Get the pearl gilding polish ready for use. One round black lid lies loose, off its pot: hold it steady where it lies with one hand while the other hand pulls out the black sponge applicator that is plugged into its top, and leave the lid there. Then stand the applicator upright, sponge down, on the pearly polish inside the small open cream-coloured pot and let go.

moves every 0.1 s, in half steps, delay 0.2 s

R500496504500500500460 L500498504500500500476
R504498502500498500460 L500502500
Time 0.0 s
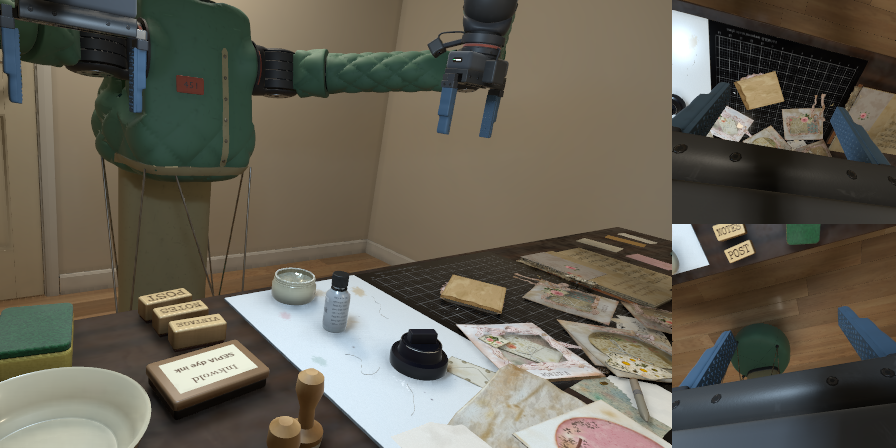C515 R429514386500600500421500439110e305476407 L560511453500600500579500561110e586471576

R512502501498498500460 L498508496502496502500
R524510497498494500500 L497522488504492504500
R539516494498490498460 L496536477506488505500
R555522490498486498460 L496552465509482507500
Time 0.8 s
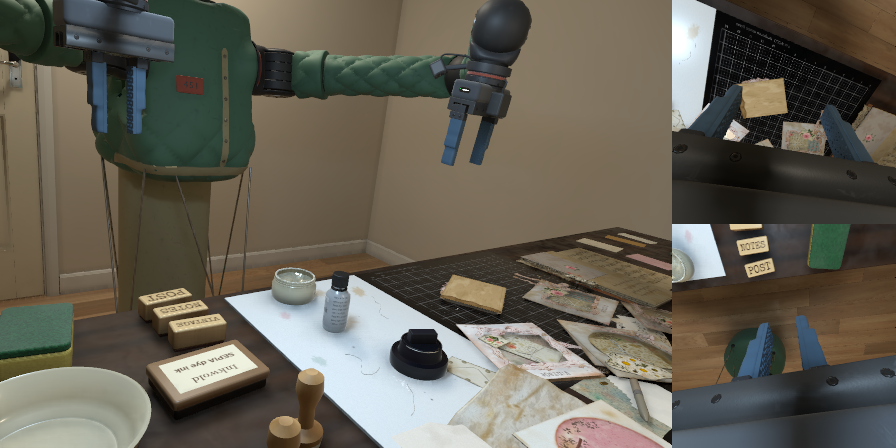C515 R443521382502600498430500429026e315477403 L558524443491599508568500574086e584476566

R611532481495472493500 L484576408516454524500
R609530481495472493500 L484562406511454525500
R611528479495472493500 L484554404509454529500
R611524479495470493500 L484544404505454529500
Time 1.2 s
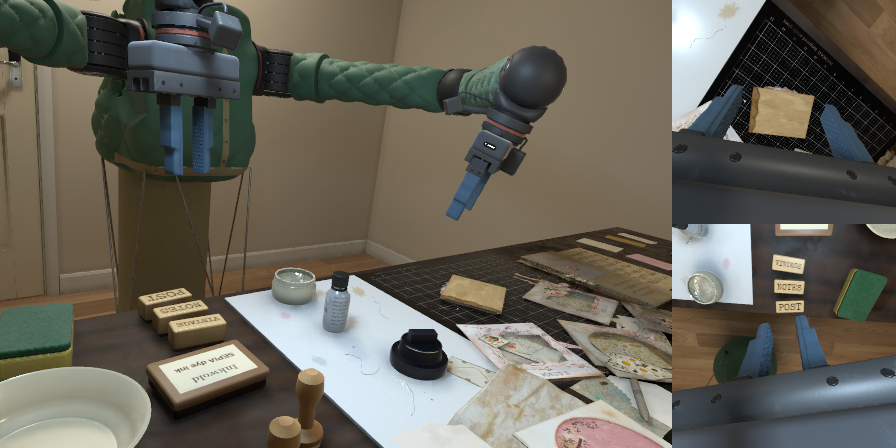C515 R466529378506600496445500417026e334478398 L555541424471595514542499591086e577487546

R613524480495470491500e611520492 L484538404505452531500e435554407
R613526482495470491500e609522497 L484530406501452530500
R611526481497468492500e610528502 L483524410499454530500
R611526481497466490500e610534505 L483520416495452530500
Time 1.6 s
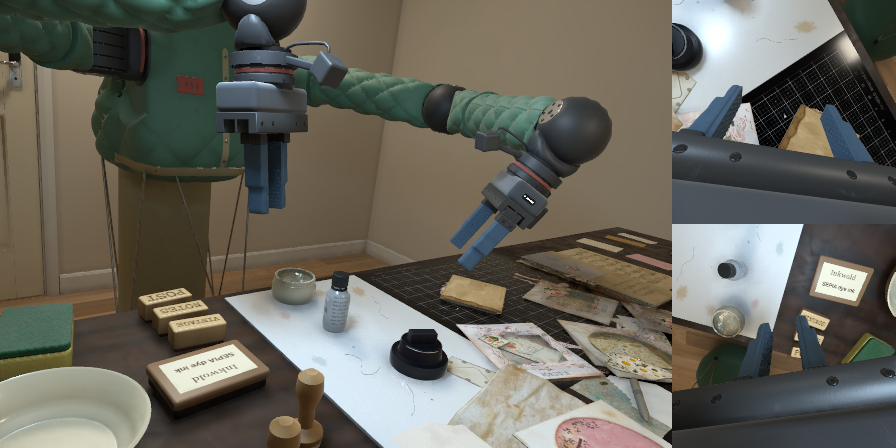C515 R487535373511599496462500408026e355482395 L552551405450586507513499599086e566498529

R609528481497466490500e614536510 L484516420493452529500
R602532485497466490500e609536513 L485514428491456527500
R592530487497466490500 L485512436489460525500
R573526490497470492500 L489508451490464521500
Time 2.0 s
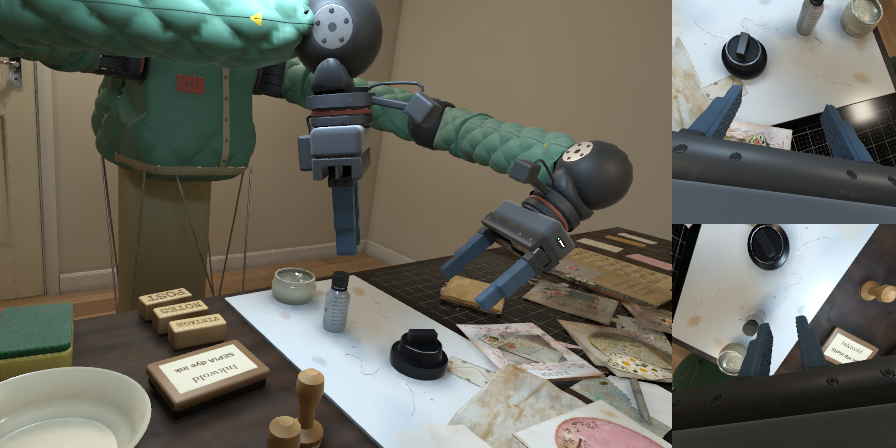C515 R513542368519598499489501401026e376486396 L548557384432571483475499597086e558507519

R557524494499474492500 L492504465490472517500
R539516496499482494500 L492502477493480511500
R524512499500488496500 L493502487495486508500
R510504499500494498500 L498498496
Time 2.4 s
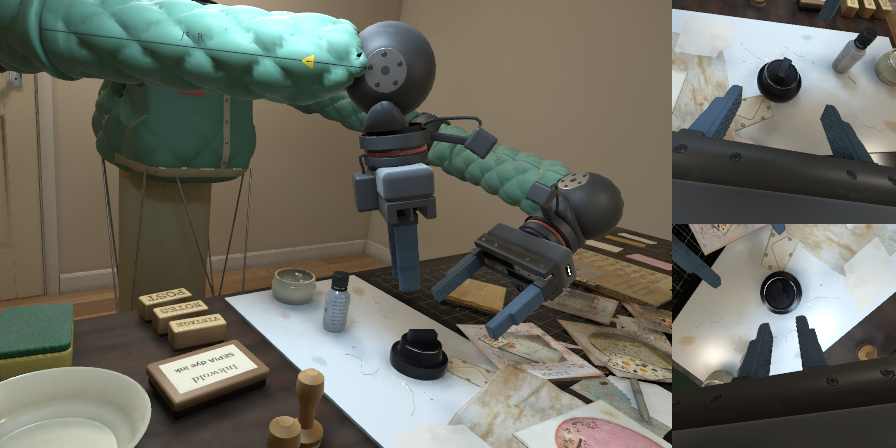C515 R527548366524597502508500400026e390492399 L546559375429561465455499589086e555515518

R504500502 L500494500
L500494502498498500500
hold
R500496502
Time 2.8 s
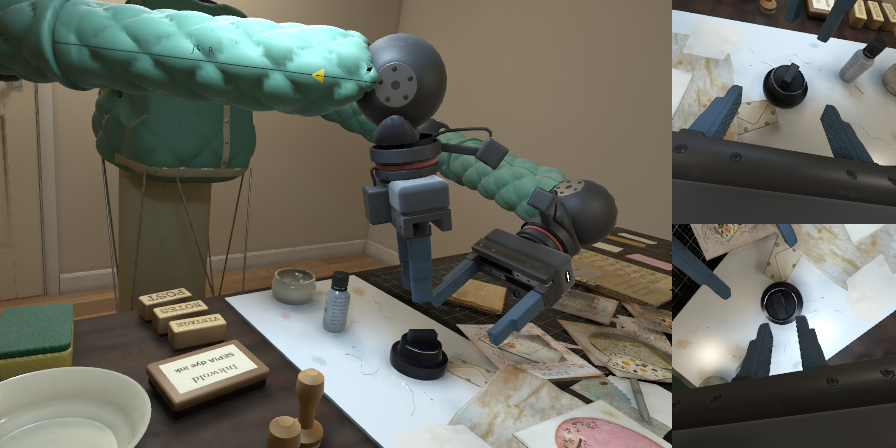C515 R530550365525597504514500401026e394494400 L546560372429557459450499586086e556518519

hold
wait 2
R500494504
R498492504
hold
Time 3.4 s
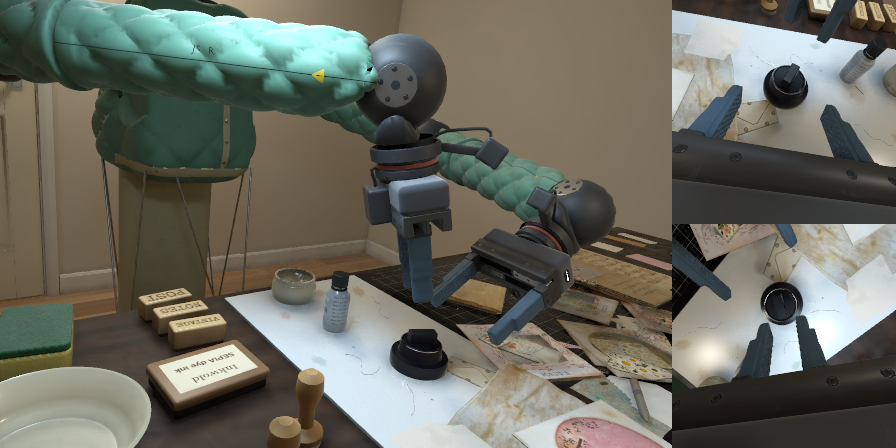C515 R530551365525597504513500401026e394494400 L546560372429557458449500586086e556518520

R500496504
hold
L498498502
R504504504500496500500 L492502501
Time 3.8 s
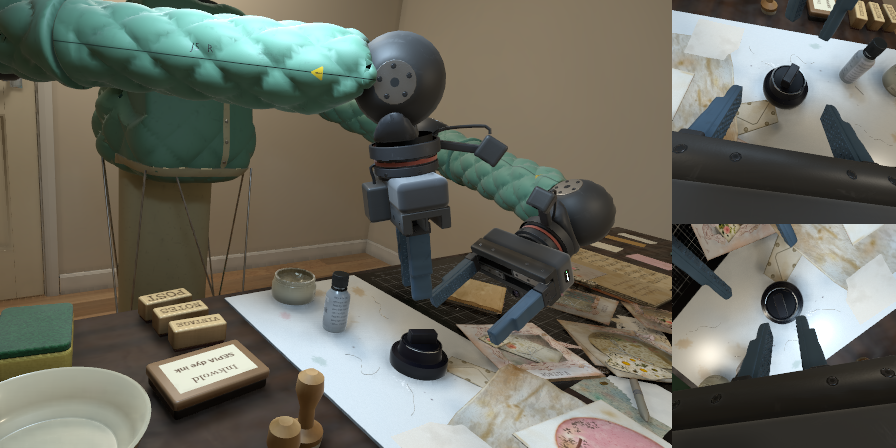C515 R530550366525597504513500401026e394494400 L546560372429557458449500586086e556518520

R507516507500492500500 L480512498
R515538510500486500500 L465526488
R517552510498484500500e547534515 L452536479
R515552508500490500500 L452536477
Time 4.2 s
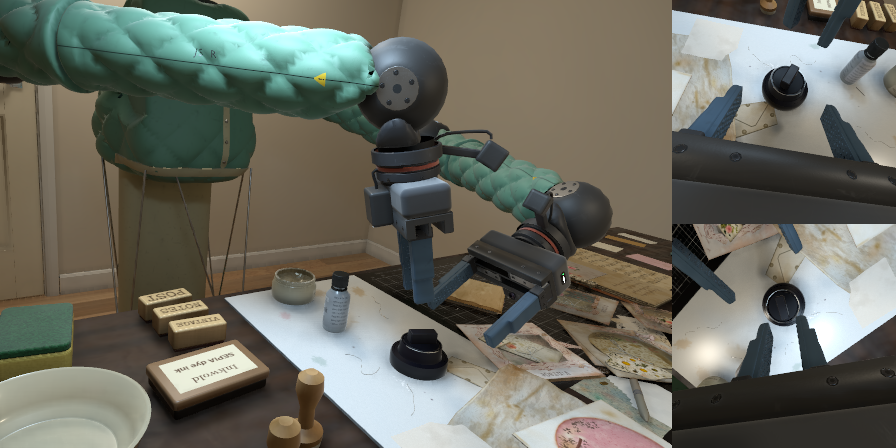C515 R531552366525597505516500401026e395495400 L544561372429557458449500586086e555519519

R512538505500496498500 L461526484
R505524507 L475514491
R502512504498500500500 L486504497
L494500501
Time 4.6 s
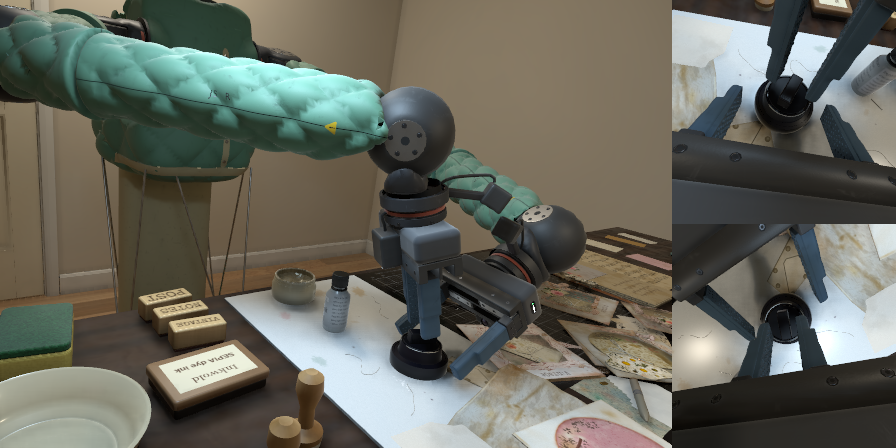C515 R534563367525597507524501403026e399500402 L535569367429557459449500586086e550523515

hold
R500496502500500500473 L500496504500500500460
L500496502500500500460
L500496502500500500460
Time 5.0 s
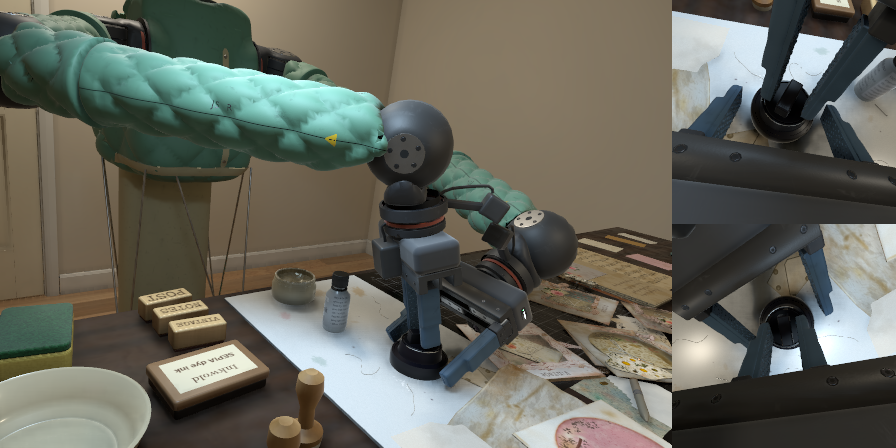C515 R535565368525597506524500403026e399501402 L533571366429557458449500586086e549523514

L500496504500500500460
L502496504500500500460
L502494502500500500490
L500494502498500500490
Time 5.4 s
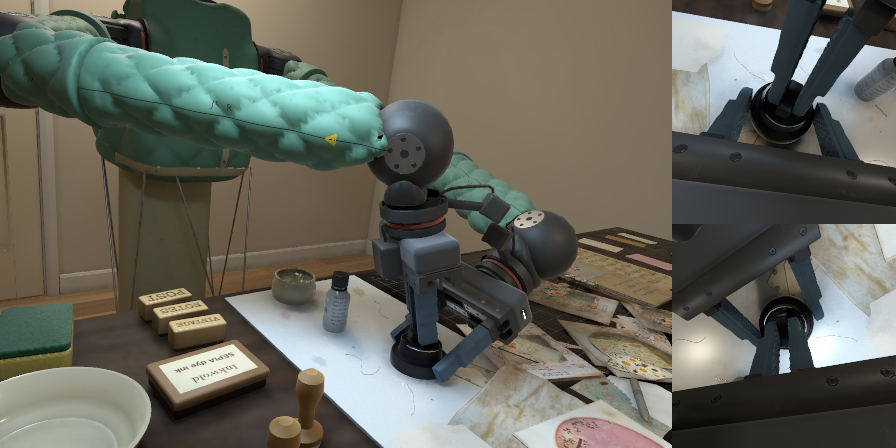C515 R535565367525597506524500403011e399501402 L533571366429557459449500586066e549523514

L500494502498500500490
hold
hold
hold
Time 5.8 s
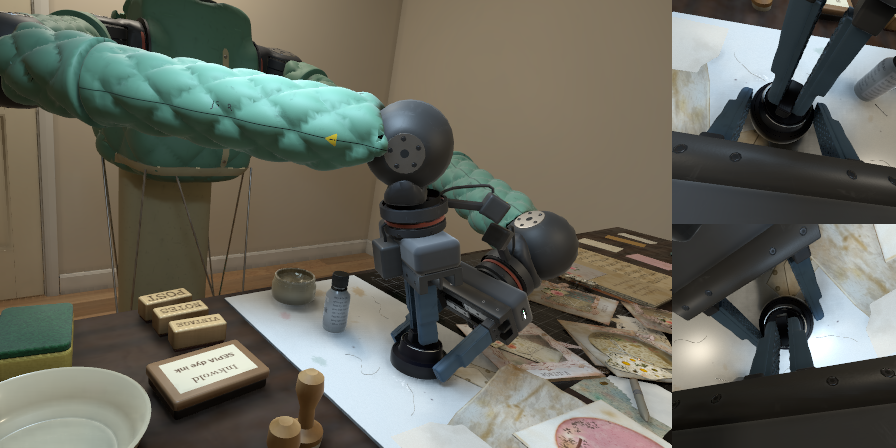C515 R535565367525597506524499403011e399501402 L533571366429557459450500586066e549523514

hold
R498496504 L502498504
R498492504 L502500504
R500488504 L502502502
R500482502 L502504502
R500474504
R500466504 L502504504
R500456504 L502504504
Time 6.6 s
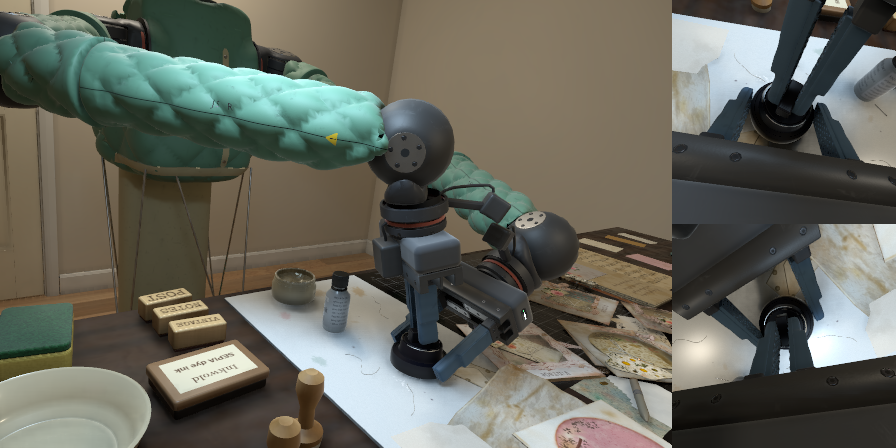C515 R535564367525597506524500403011e399501402 L533570366429556459450500587066e549524514

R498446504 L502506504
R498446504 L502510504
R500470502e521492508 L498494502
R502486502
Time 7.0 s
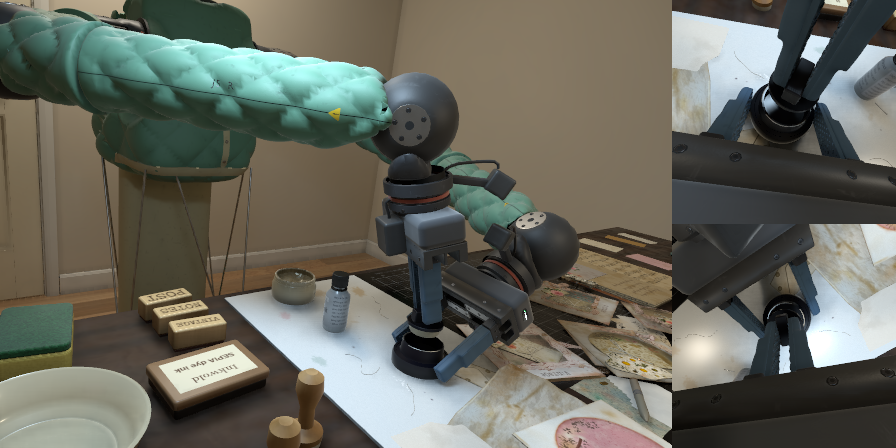C515 R535557367525597506524500403011e399499402 L533571366429557459450500586066e549524514

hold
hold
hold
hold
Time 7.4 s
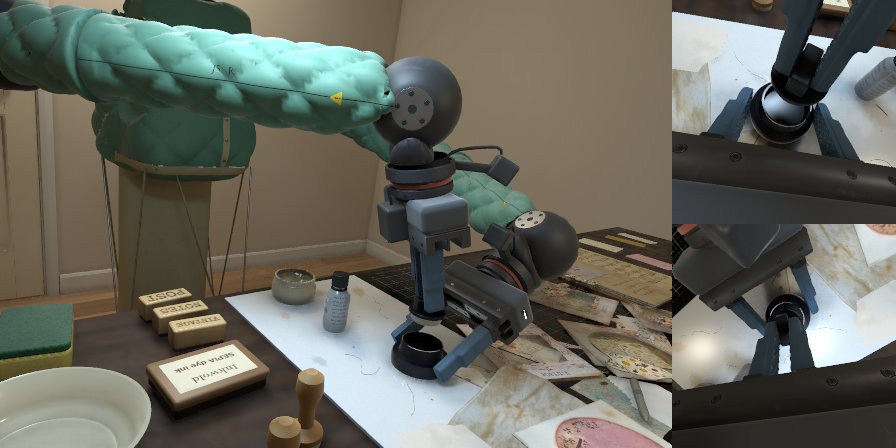C515 R535555367525597506524500403012e399496401 L533571366429557459450500586066e549523514

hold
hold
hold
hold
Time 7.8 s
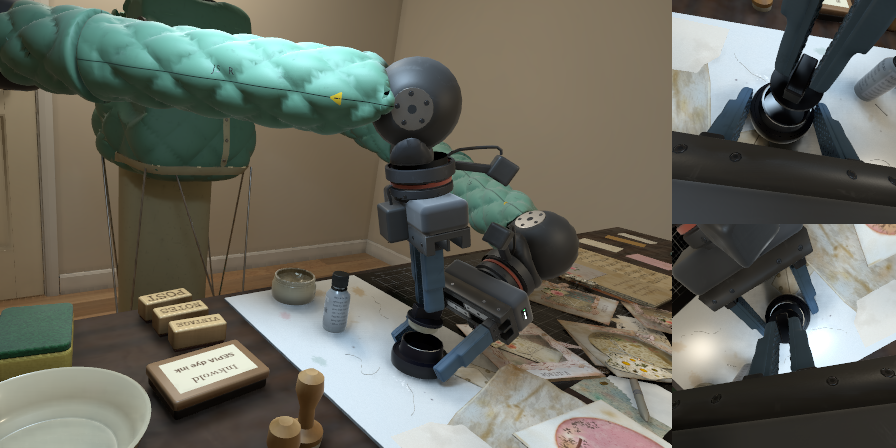C515 R535555367525597506524500403012e399496401 L533570366429557459450500586066e549523514

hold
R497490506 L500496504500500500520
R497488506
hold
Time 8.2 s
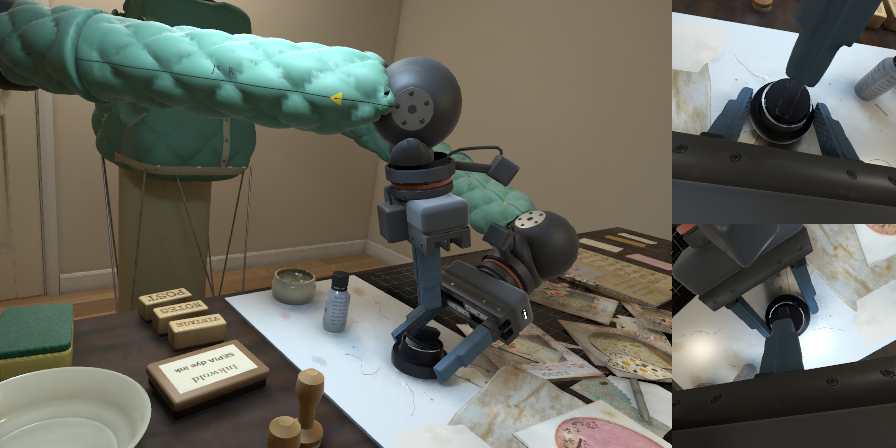C515 R535555367525597506524500403000e399496401 L533570366429557459450500586066e549523514

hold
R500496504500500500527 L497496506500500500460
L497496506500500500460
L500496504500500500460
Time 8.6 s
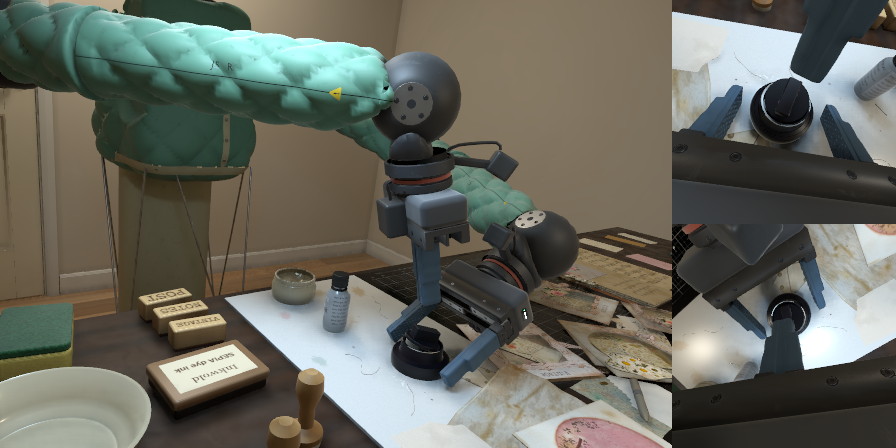C515 R534554368525597506524500403000e398495401 L533570366429557459450500586086e549523514

hold
L500494502500500500460
L500496504500500500490
R500498502 L500496504498500500490
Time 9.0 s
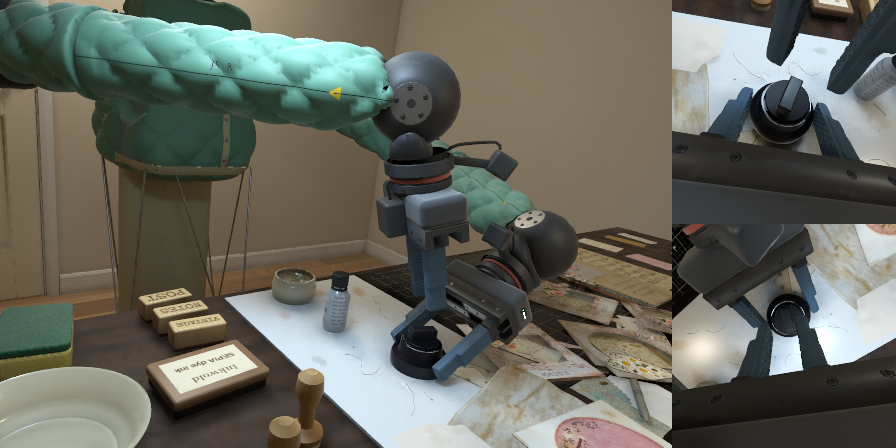C515 R534554368525597506524500403027e398495401 L533571366429557459450500586066e549523514

R502502502500498500500 L500496504498500500490
R504508502500496500500 L500496504500500500500
R508520503500494500500
R508530503500494500500
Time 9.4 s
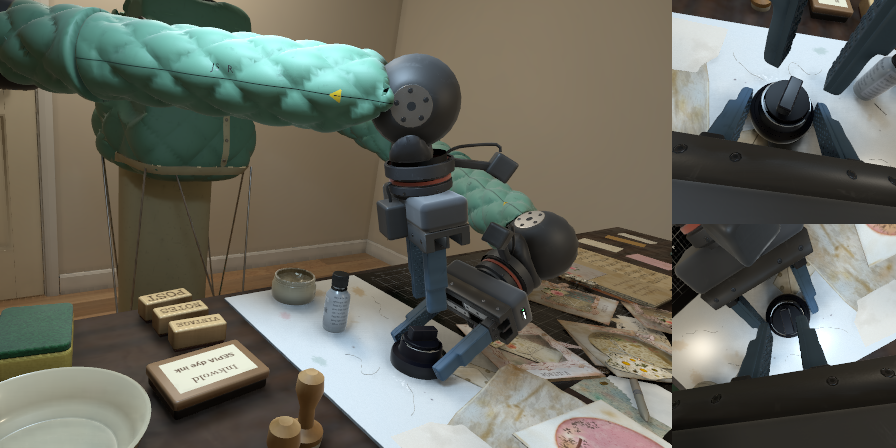C515 R535554368525597507525500403027e398496401 L533570366429557459450500586066e549523514

R506530503500494500500
R500524502
R498516504
R498510502
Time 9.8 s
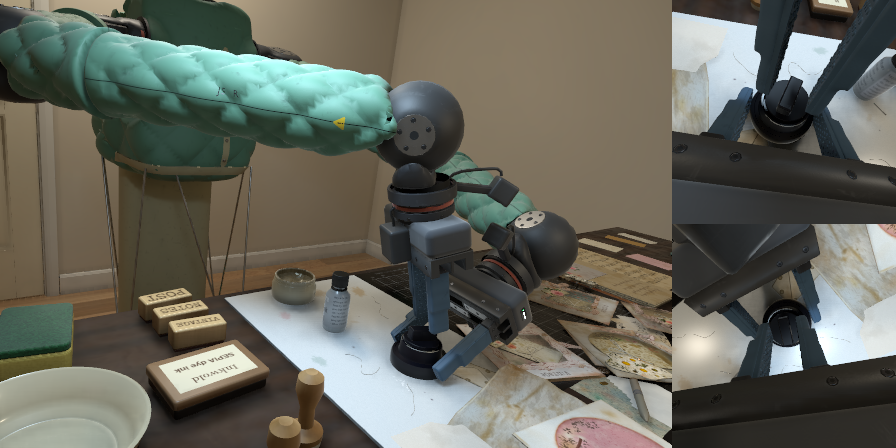C515 R536561368525597508529500404027e401499402 L533571366429557459450500587066e549523514

hold
hold
R500496504498500500473
hold
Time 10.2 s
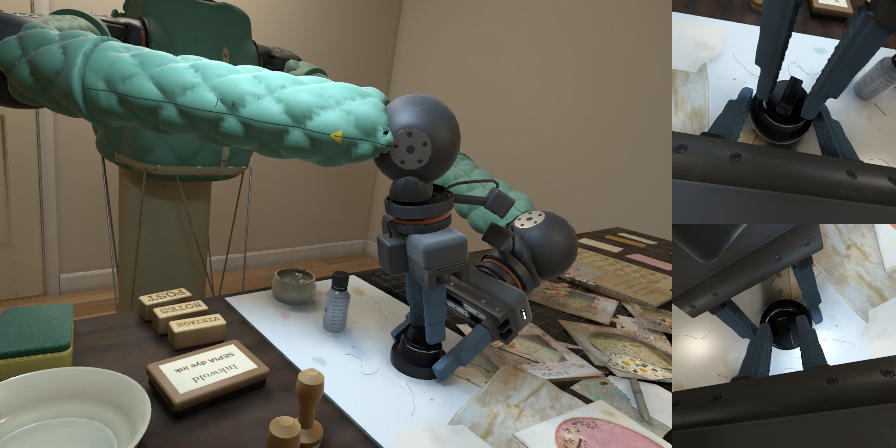C515 R536563368525597508529500404027e401501402 L533571366429557459450500586066e549523514

hold
hold
hold
hold
hold
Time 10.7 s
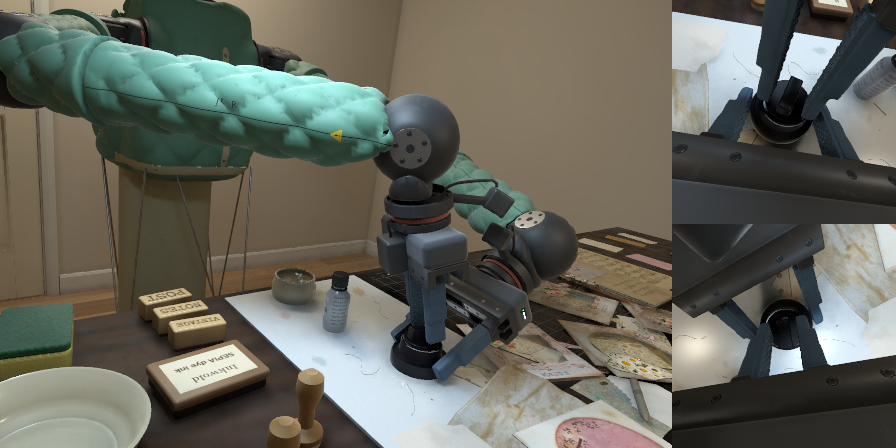C515 R536563368525597507529500404027e400501402 L533571367429557459450500587066e549523514

R500496502
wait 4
L500494504
L499492506
hold
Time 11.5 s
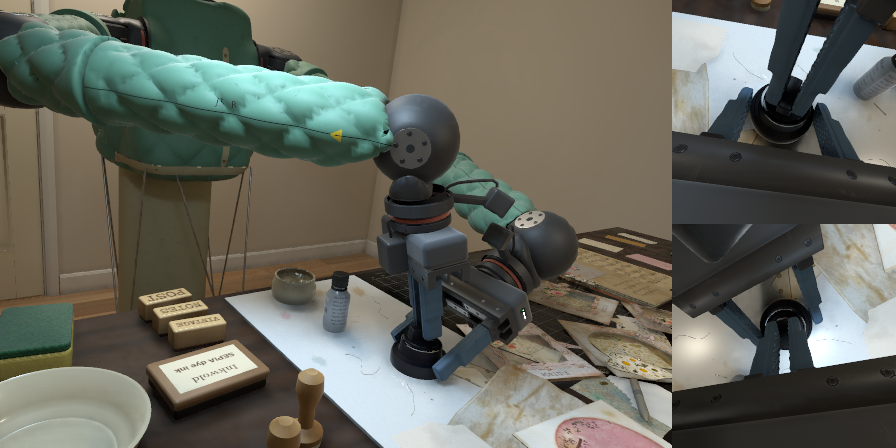C515 R536563368525597507529500404011e400501402 L533571366429557459450500587066e549523514

hold
hold
R500494502
R500488502
R500480502 L500494504
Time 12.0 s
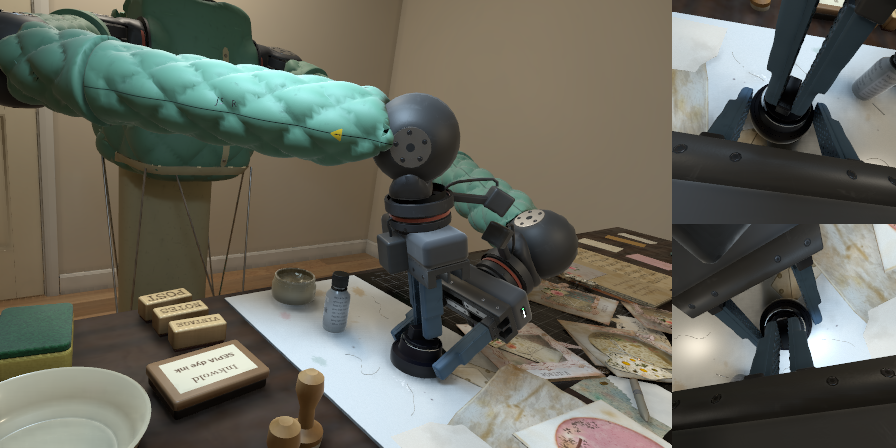C515 R536563368525597507529500404011e400501402 L533570367429557459450500586066e549523515

R500472502
R500464504e523490506
R498462504e521490506
R498466502e523494506
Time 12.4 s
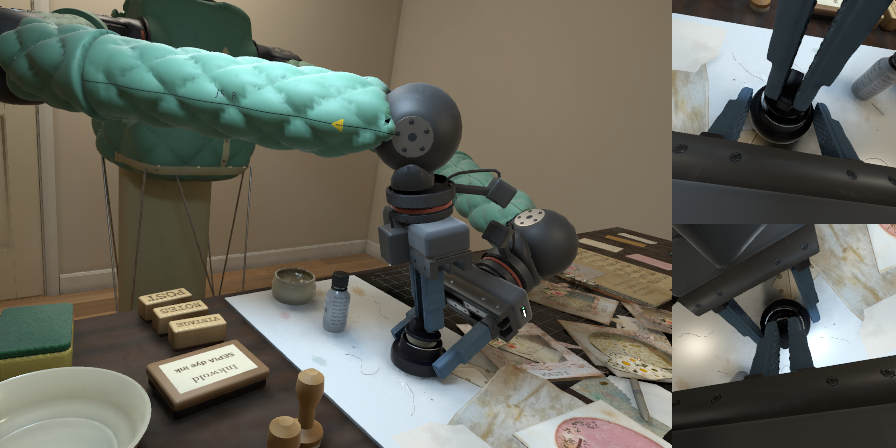C515 R536560368525597507529500404011e400500402 L533570367429557459450500587066e549523515

R500474502
R500484502
hold
hold
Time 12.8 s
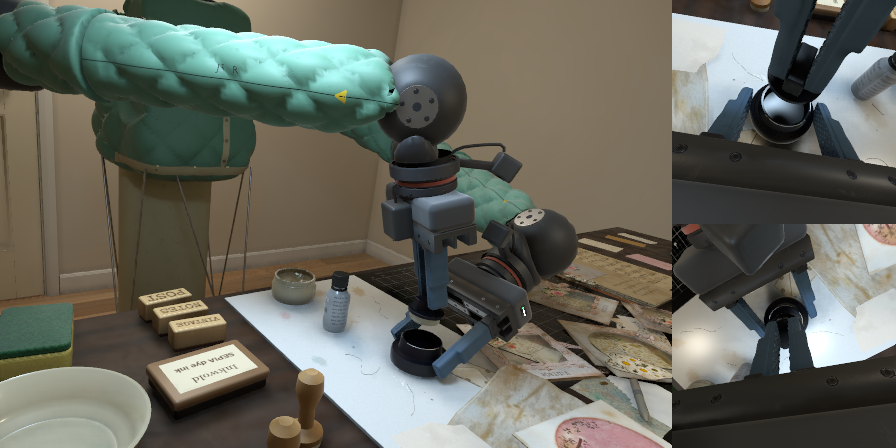C515 R536554368525597507529500404011e400496402 L533570367429557459450500587066e549523515

hold
R497490506 L500496504500500500521
R493480509
R482464518
R471454529 L500494504
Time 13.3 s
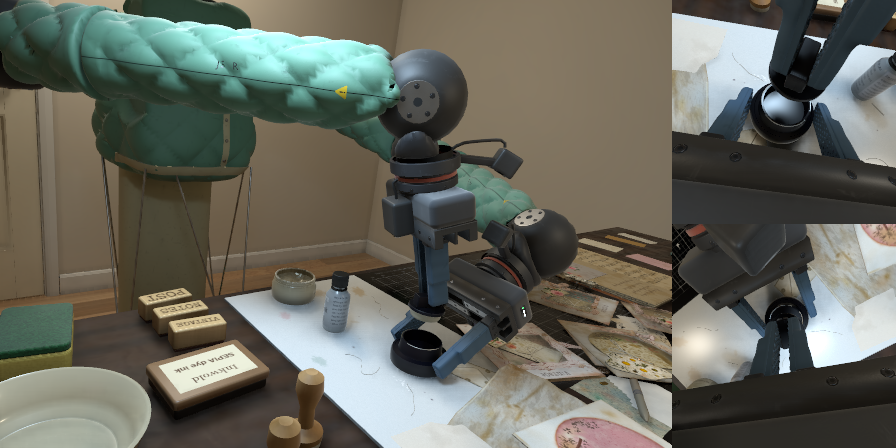C515 R535553368525597507529500404011e400495402 L533570367429557459450500587067e549523515

R453450545e461488490 L502492504
R437454560502500500500e443488486 L507488507
R428466569e437492485 L517480514
R424488572 L526474519e493500489
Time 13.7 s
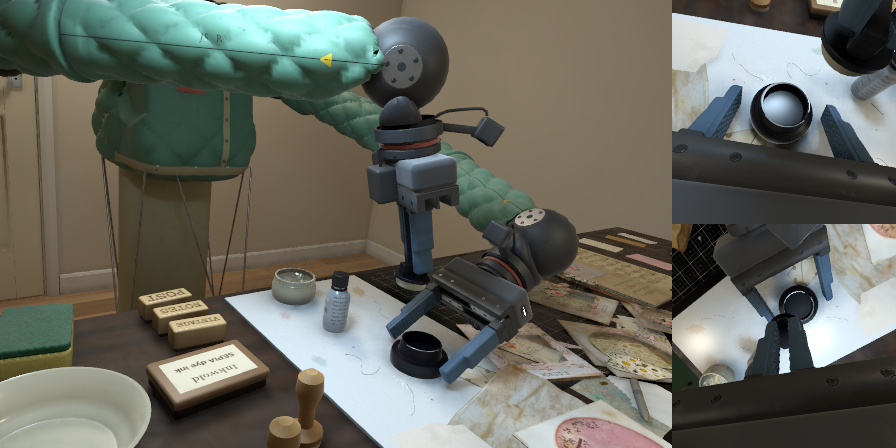C515 R529545374525597507529499404011e391492399 L533570367429557459450500587087e549523515

R422502574 L536460522e498482498
R424514574 L537448526e502476498
R428536571e446536496 L541448528
R435546564 L538444524
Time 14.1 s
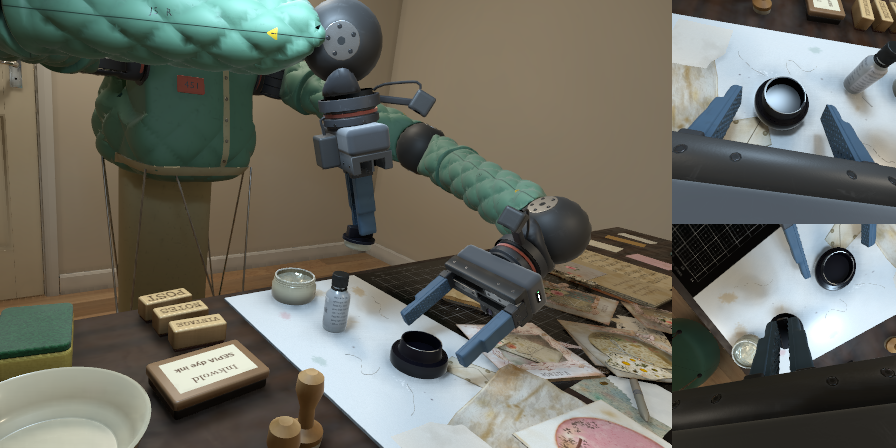C515 R516541386526596507529499404011e373488396 L537566369429557459450500586087e553520518

R448552551 L534452522
R464548536 L524462517
R480534522 L517474512
R489522513 L511484509
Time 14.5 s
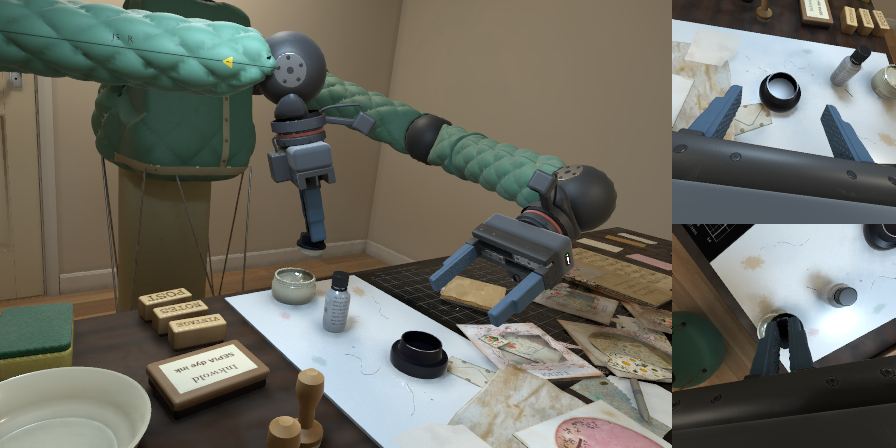C515 R500550401525596507529500404011e359494395 L546554375429557459450500586087e558516522

R495508506 L505490507
hold
R500498502
hold
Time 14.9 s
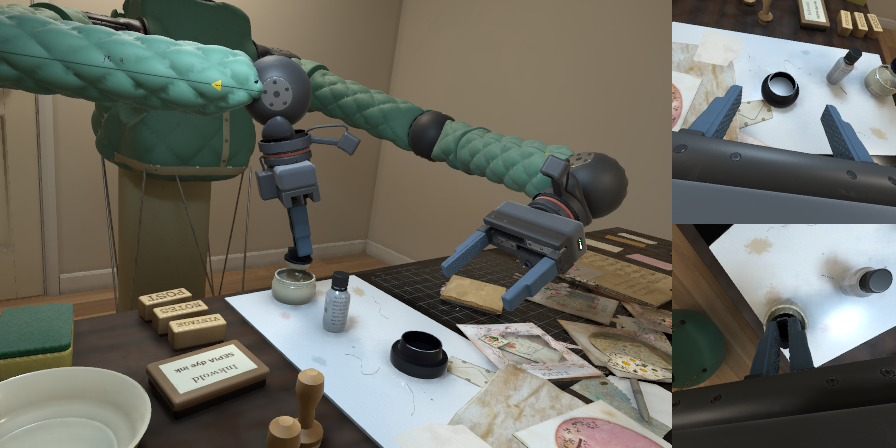C515 R497556404525596508529500404011e356497396 L549551376429557459450500586087e560514523

hold
hold
R502496504
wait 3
R500500502
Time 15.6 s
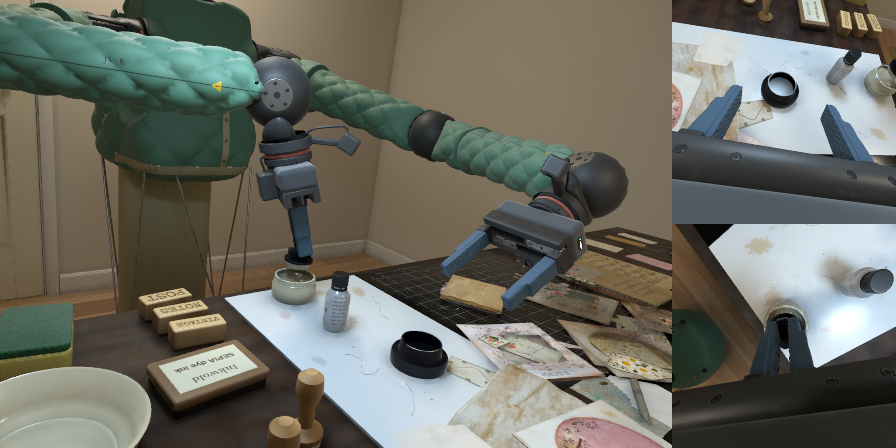C515 R497556404525596508529500404011e357497396 L549551376429557459450500587087e560514523

R498504504
R498508504
R498508504
R498508504
R498508504
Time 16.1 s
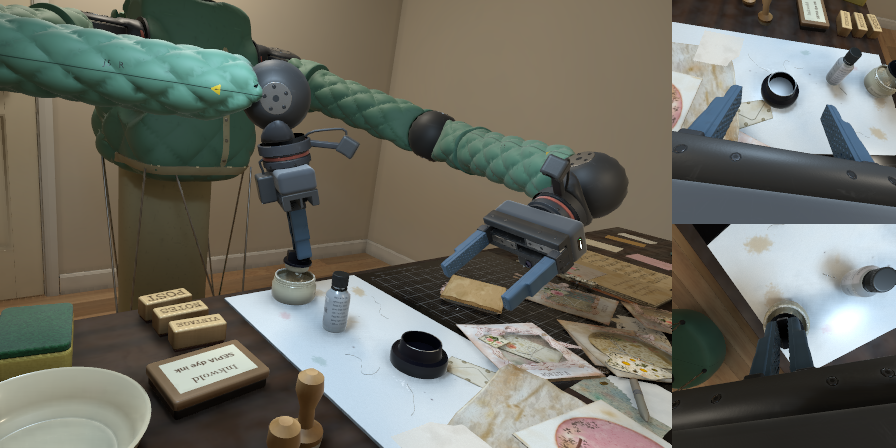C515 R497557404525596508529500404011e356498396 L549551376429557459450500587087e560514523

R500508504
R502508502e516504500
R502508502e516502500
R500506502e512512501
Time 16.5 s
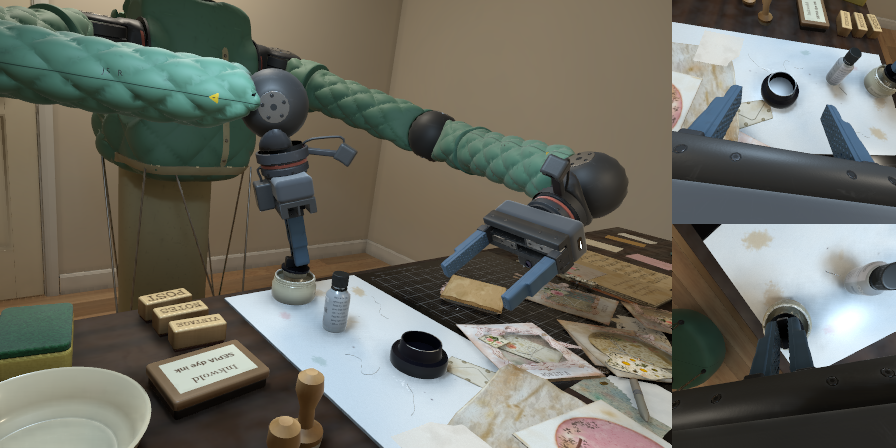C515 R496560404525596508529500404011e356499396 L549551376429557459450500587087e560514523

R500506502e514514501
R500506502
R500504502
R500496502 L500496504
